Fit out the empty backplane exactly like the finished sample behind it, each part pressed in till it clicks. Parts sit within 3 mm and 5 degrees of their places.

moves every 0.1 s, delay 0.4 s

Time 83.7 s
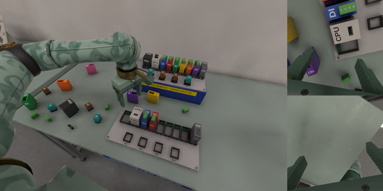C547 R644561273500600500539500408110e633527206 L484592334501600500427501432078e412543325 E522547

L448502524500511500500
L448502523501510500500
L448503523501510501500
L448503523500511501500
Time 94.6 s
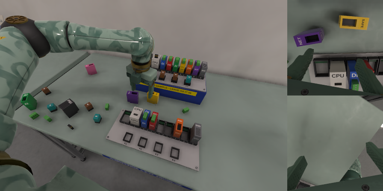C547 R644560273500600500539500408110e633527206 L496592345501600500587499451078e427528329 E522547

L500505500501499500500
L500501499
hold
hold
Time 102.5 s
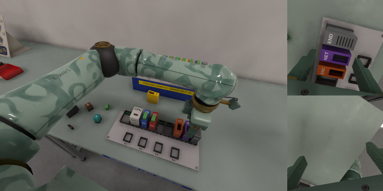C547 R644561273500600500539500408110e633527206 L543598307499600501468500405068e474542325 E522547

L476502536500538500500
L476502537501539500500
L475503538501539500500
L475504538500538500500
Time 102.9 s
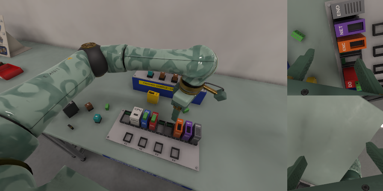C547 R644561273500600500539500408110e633527206 L534594320500600500428500431078e464544328 E522547

L475503537500538500500
L476503535500538500500e487517498
L477503534500536500500e490517497
L482505527501528500500
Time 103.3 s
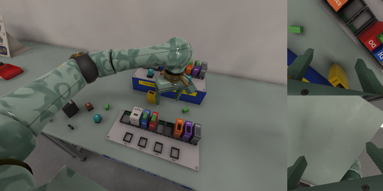C547 R644561273500600500539500408110e633527206 L524595337500600500402500481078e454551330 E522547

L489507516501516500500
L496506506501507500500
L499502501
hold
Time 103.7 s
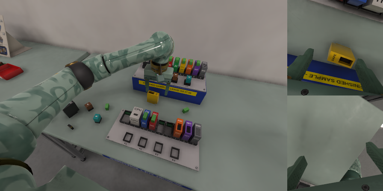C547 R644560273500600500539500408110e633527206 L514597351500600499406501533078e448558329 E522547

hold
hold
L500506499
L500513499
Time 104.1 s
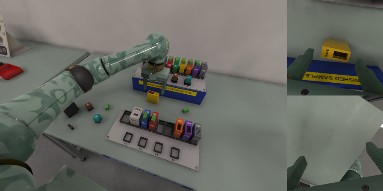C547 R644561273500600500539500408110e633527206 L513599354500600500409500542078e447561328 E522547

L500520499
L500523499
L500519499
L499512499500499500460
L499505500500500500460
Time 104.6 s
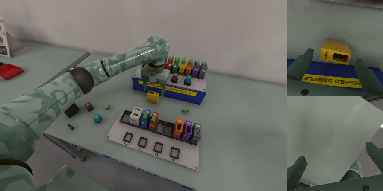C547 R644561273500600500539500408110e633527206 L513601354500600500409500542078e447563328 E522547

L500502500500500500460
L500500500500500500490
L500500499500500500490
L500500499500500500490
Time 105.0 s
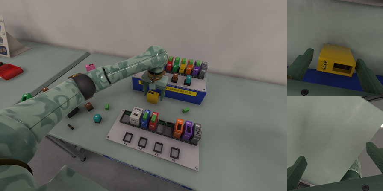C547 R644561273500600500539500408110e633527206 L513609354500600500409500542076e447567326 E522547

hold
L500494500
L500486499
L502471498500497500500
L506460494500492500500
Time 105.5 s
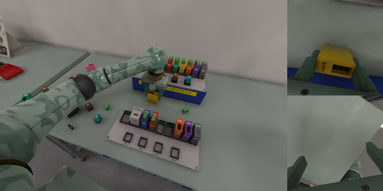C547 R644561273500600500539500408110e633527206 L513610354500600500409500542056e447568326 E522547

L515458486500480500500
L523464478500470500500
L525474473500464500500
L523483470499462500500
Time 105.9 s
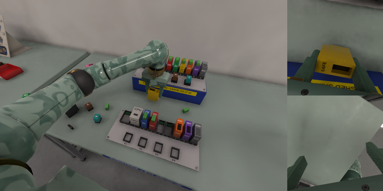C547 R644560273500600500539500408110e633527206 L513602353500600500408500539056e447564327 E522547

L518490469499461500500
L515494467500461500500
L511497466500461500500
L507500464499462500500e504487500
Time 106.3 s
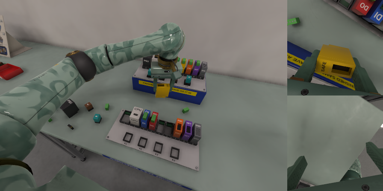C547 R644561273500600500539500408110e633527206 L522589344500600501400500495056e452550330 E522547

L503504463499462500500e502490500
L500509463499462500500
L497519465500465500500
L495528470500471500500
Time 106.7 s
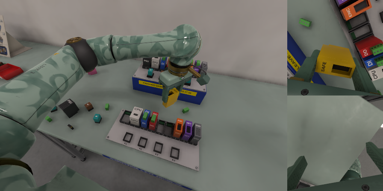C547 R644561273500600500539500408110e633527206 L528587330500600501419500442056e456541330 E522547

L496525482499483500500
L498517493
L499509498
hold
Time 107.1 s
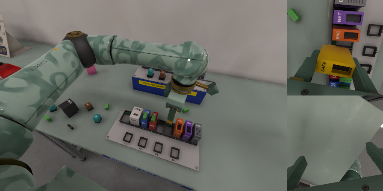C546 R644560273500600500539500408110e633527206 L528593315500600501459501409056e457537330 E522547

hold
hold
L499503500501499500500
L499506500
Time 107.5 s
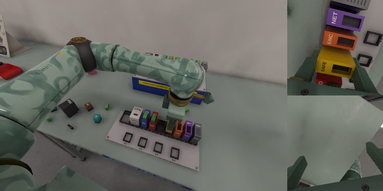C547 R644560273500600500539500408110e633527206 L527600312500600500468500405056e457541330 E522547

L500508499
L500508499
L500508500
L499508500
L499510500
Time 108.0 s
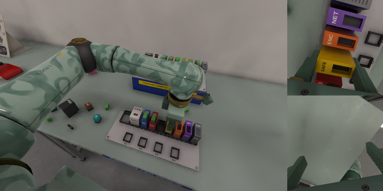C547 R644560273500600500539500408110e633527206 L527601312500600501469501405056e457541330 E522547

L500511500
L500511500
L500510500
L500510500
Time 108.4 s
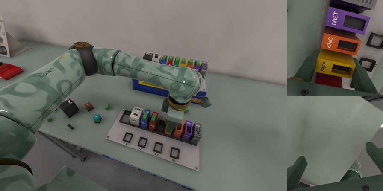C547 R644560273500600500539500408110e633527206 L527605312500600500469500405056e457544330 E522547

hold
hold
L499502500
L499498500
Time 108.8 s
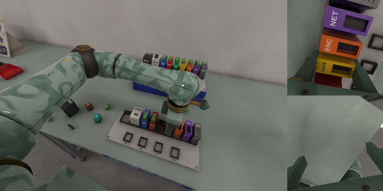C546 R644560273500600500539500408110e633527206 L527608312500600501469501405056e458546330 E522547

L500497500
hold
hold
hold
L500497500501500500512
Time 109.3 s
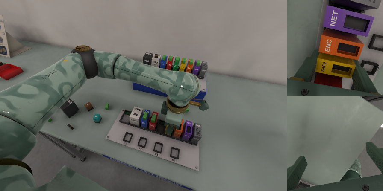C547 R644560273500600500539500408110e633527206 L527608312500600500469500405056e457546330 E522547

hold
L499499499500500500500
hold
L499499500
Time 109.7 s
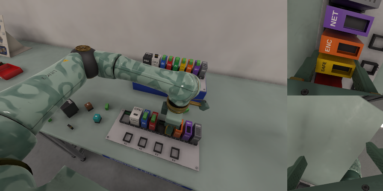C547 R644560273500600500539500408110e633527206 L527608312500600500469500405057e457546330 E522547

L500493500
L500486500
L500474499
L497465500e496479501
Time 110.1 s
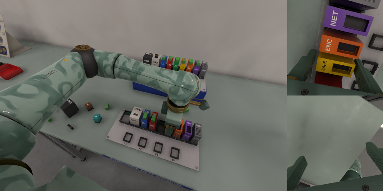C547 R644560273500600500539500408110e633527206 L527607312500600501469501405068e457546330 E522547

L482465506500501500500
L465472512500502500500
L453484517500503500500
L448493519500504501494
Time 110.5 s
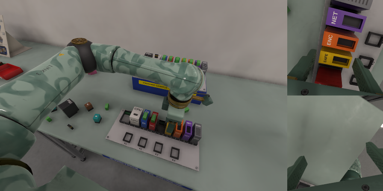C547 R644560273500600500539500408110e633527206 L527599312500600501469501405068e457541330 E522547

L447499519499504501500
L446501518499504501500
L445503518500504501500
L445503519500503501494
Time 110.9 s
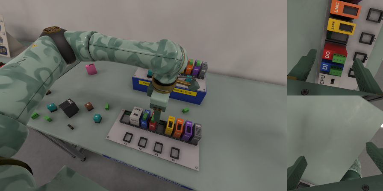C547 R644560273500600500539500408110e633527206 L512590317501600501465502406068e444535331 E522547

L445504519500503501500
L445503519500504501500
L445503519500504501500
L446503518500503501495
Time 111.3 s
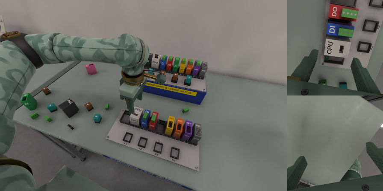C547 R644560273499600500539500408110e633527206 L490590325501600501460501408056e420536327 E522547

L446503518500503500500
L446503519500504500500
L446503519500504501500
L446503519500503501500
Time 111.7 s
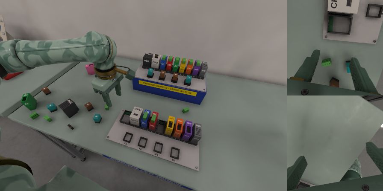C547 R644560273500600500539500408110e633527206 L467591333501600500455501410051e399539317 E522547

L446503519500503501500
L447503518500503501500
L447502518501504501500
L447502518501504501500
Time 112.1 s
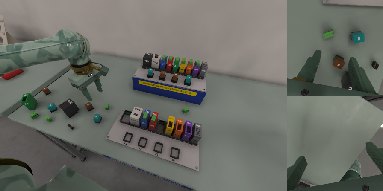C547 R644560273500600500539500408110e633527206 L444592341501600500451500413051e384540304 E522547

L446502519500503500500
L447503519500503500500
L447503519501503501500
L447502518501504501500
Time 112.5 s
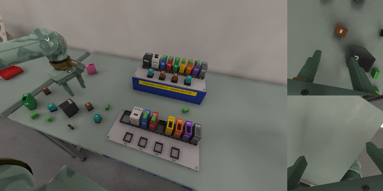C547 R644560273500600500539500408110e633527206 L422594349501600500446500416051e377540294 E522547

L447502518500504501500
L447503519500503501500
L448506519501503501500
L449509519501504501500
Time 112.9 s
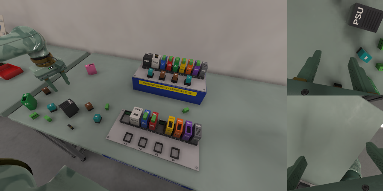C547 R644560273500600500539500408110e633527206 L399595357501600500442500418051e374539289 E522547

L453516517
L460521514500502501500
L476521509500502501500
L491516504
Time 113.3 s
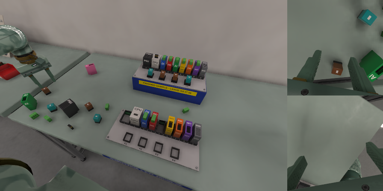C547 R644560273500600500539500408110e633527206 L377597365501600500438500422051e376540292 E522547

L499508502
L500502500501500501500
hold
L500500500
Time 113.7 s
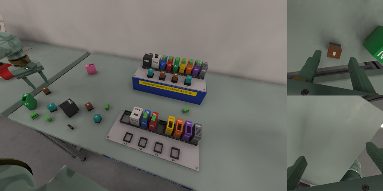C547 R644560273500600500539500408110e633527206 L363605370501600499435500424051e382544300 E522547

L500501500
L501506501
L502512501
L502515500
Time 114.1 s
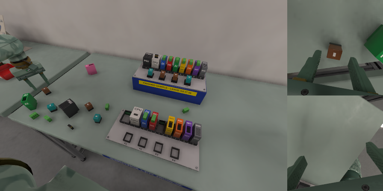C547 R644560273500600500539500408110e633527206 L363606370500600500435500424051e382544300 E522547

L500515499e502500502
L500513500e503501503
L500510500
L500506499
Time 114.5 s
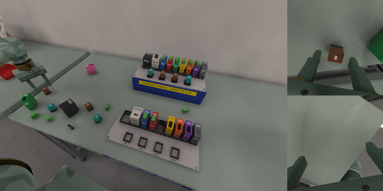C547 R644560273500600500539500408110e633527206 L363610371500600500435500424051e382545301 E522547

hold
hold
L500499500500500500460
L500500500500500500460
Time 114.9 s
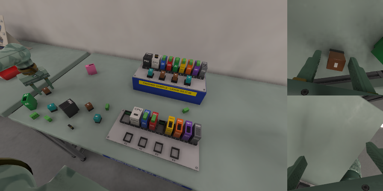C547 R644561274500600500539500408110e633527206 L363615370500600500435500424051e383546302 E522547

L500500500500500500464
hold
hold
L500495500
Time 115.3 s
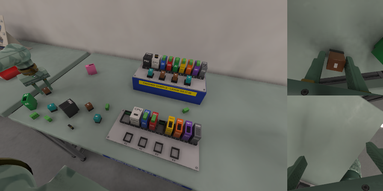C547 R644561274500600500539500408110e633527206 L363615371500600500435500424027e383546302 E522547

L500487500
L503472499
L508460498500499500500
L520457497500498499500
L533462495500498499500
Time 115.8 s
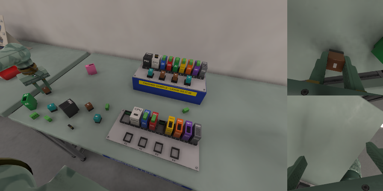C547 R644561273500600500539500408110e633527206 L363614371500600500435500424027e383546302 E522547

L543471493500497500500
L549480491499496500500
L553489489499496499500
L555494488499497499500
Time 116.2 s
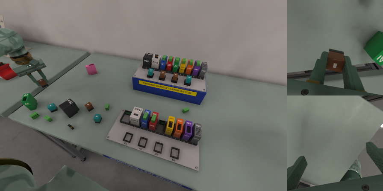C547 R644561274500600500539500408110e633527206 L369599370500600501437501423027e380542299 E522547

L555497486499497499500
L554499484499496499500
L553500483499496499500
L554500481500496499500
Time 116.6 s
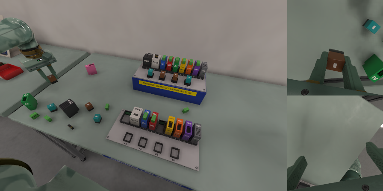C547 R644561274500600500539500408110e633527206 L390591366499600501441500420027e377540294 E522547

L553500479500496499500
L552500478499496499500e507499511
L552500477499496499500e510499514
L552500476499496499500e512499516
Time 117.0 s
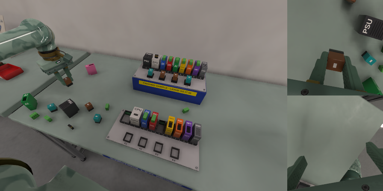C547 R644561274500600500539500408110e633527206 L412590359499600501445500416027e378540295 E522547

L550500473499497499500e513499517
L549499472499497499500
L548499471499496500500
L547499470499496500500
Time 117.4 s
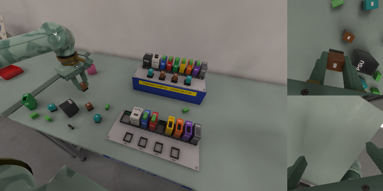C547 R644561274500600500539500408110e633527206 L434590350500600501450501413027e381540299 E522547

L546500468500496499500
L545500467500496499500
L544499465499496499500
L544499464499497499500
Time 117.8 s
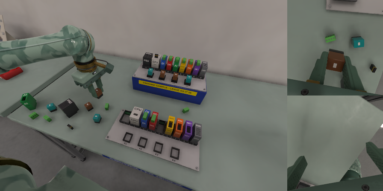C547 R644560273500600500539500408110e633527206 L454590338499600500455500411027e387539307 E522547

L543500463499497499500
L541502462499496500500
L540504461500496500500
L539508461500497499500
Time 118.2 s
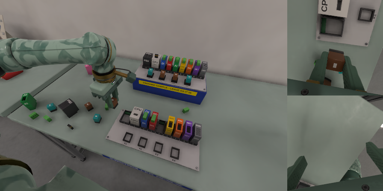C547 R644560273500600500539500408110e633527206 L472590325500600500460500408027e399538317 E522547

L534518464499497499500
L528528468499497499500
L516533480
L507532492
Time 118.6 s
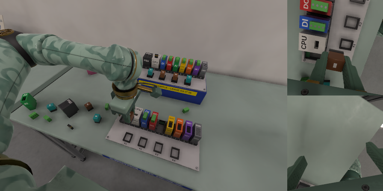C547 R644560273500600500539500408110e633527206 L490591309499600501465501406027e417535327 E522547

L501525499
L499516499
L499507499
hold
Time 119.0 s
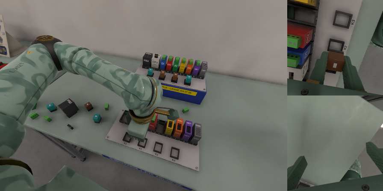C547 R644560273500600500539500408110e633527206 L499603298500600500468500405027e435540331 E522547

L500500500
hold
L500500500
L500502500501500501500
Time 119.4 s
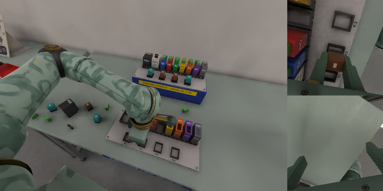C547 R644560273500600500539500408110e633527206 L499609298500600500468500405027e435546330 E522547

L500505500
L500507500
L500508499501500500500
L500508499
L500509500
L500510500
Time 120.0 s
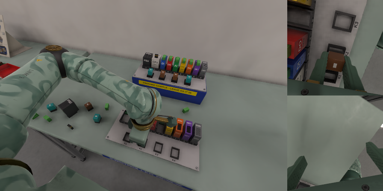C547 R644560273500600500539500408110e633527206 L499610299499600501468501405027e436547330 E522547

L500510500e497512498
L500507500
hold
hold
